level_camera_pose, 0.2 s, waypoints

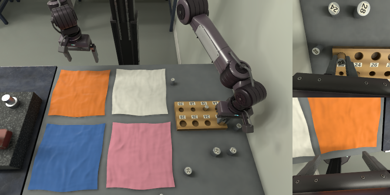R -275 603 534, 0 100 0, -100 0 5, 110. L 316 671 272, -1 100 0, -100 -1 5, 21. Base. Camera 1626, 1 87 49, 100 -1 0
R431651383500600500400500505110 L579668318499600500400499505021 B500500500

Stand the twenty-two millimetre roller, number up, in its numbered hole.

L579669318500600500400500505009
